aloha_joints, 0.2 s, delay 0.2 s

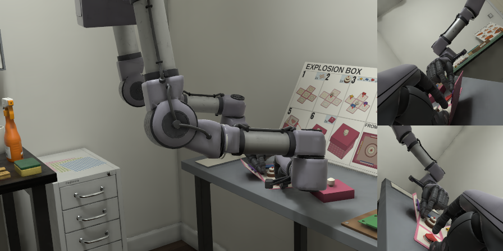R joints -3 12 84 90 -77 -97, 371 -117 25, 14 62 -77, 16 75 64, 4, tips 14 32 125, 21 58 125, 5 43 74, -11 40 66, -27 38 60. L joints -1 -5 81 73 -80 -98, 369 -6 17, 9 -64 -77, -10 76 -64, 0, tips 16 -40 123, 21 -58 126, 5 -43 75, -11 -40 66, -27 -38 60. Torso joints 622. Base. Camera -159 -1247 478, 24 94 -24, 96 -26 -5
[-0.013, -0.085, 1.417, 1.282, -1.388, -1.706, 0.00, 0.016, -0.040, 0.123, 0.021, -0.058, 0.126, 0.005, -0.043, 0.075, -0.011, -0.040, 0.066, -0.027, -0.038, 0.060, -0.056, 0.210, 1.466, 1.578, -1.347, -1.685, 0.04, 0.014, 0.032, 0.125, 0.021, 0.058, 0.125, 0.005, 0.043, 0.074, -0.011, 0.040, 0.066, -0.027, 0.038, 0.060, 0.622, 0.000, 0.000, 0.000]

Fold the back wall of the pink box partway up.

[-0.016, -0.086, 1.415, 1.280, -1.385, -1.707, 0.08, 0.014, -0.027, 0.126, 0.021, -0.058, 0.126, 0.005, -0.044, 0.075, -0.011, -0.040, 0.065, -0.027, -0.038, 0.059, -0.081, 0.211, 1.555, 1.569, -1.344, -1.618, 0.00, 0.016, 0.038, 0.124, 0.021, 0.058, 0.125, 0.005, 0.043, 0.074, -0.011, 0.040, 0.066, -0.027, 0.038, 0.060, 0.622, 0.000, 0.000, 0.000]
